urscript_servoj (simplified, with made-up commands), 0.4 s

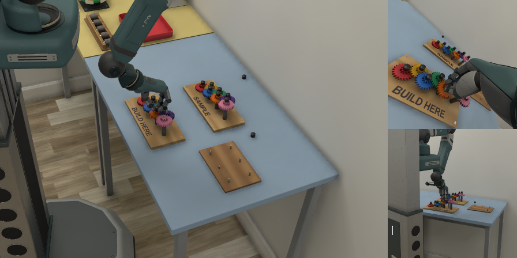R joints -12 75 137 -74 0, 361 80 80, 9 2 -100, 97 21 9, 2, tips 18 40 123, 24 57 125, 5 56 124. Torso joints 825. Base. Camera 280 -1133 1096, 12 73 -67, 99 -12 6
servoj([-0.2126, 1.3176, 2.3863, -1.2967, 0.0023])
rq_move(250)
set_thumb([0.018, 0.040, 0.123])
set_index([0.024, 0.057, 0.125])
set_middle([0.005, 0.056, 0.124])
set_torso([0.825])
set_base([0.000, 0.000, 0.0000])

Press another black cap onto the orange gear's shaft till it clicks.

servoj([-0.2134, 1.2995, 2.3982, -1.2858, 0.0019])
rq_move(255)
set_thumb([0.015, 0.061, 0.114])
set_index([0.022, 0.049, 0.123])
set_middle([0.005, 0.049, 0.121])
